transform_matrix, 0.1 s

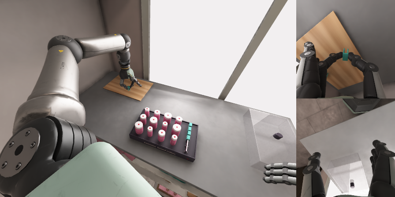R 453 -252 149, 0 0 -100, 0 100 0, 126, tips 0 -75 145, 23 74 147, 0 74 147, -23 74 147. L 526 584 76, 1 0 -100, -92 38 -1, 8, tips 0 13 144, 23 -85 143, 0 -12 146, -23 -78 145. Base. Head 40 44. Camera 117 54 589, 55 47 -69, 65 -76 0
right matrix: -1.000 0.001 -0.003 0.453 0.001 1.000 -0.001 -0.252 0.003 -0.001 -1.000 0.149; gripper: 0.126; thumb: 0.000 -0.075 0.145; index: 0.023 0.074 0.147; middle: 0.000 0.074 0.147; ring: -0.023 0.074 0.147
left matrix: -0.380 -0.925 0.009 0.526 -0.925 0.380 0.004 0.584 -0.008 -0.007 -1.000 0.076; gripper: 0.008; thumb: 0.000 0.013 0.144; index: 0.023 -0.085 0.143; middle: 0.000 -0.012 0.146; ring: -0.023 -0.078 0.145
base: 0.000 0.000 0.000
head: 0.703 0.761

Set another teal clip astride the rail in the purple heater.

right matrix: -1.000 0.001 -0.001 0.453 0.001 1.000 0.000 -0.252 0.001 0.000 -1.000 0.149
left matrix: -0.452 -0.892 -0.017 0.542 -0.892 0.452 0.005 0.531 0.003 0.018 -1.000 0.085; gripper: 0.000; thumb: 0.000 0.000 0.138; index: 0.023 -0.089 0.140; middle: 0.000 0.008 0.136; ring: -0.023 -0.079 0.145
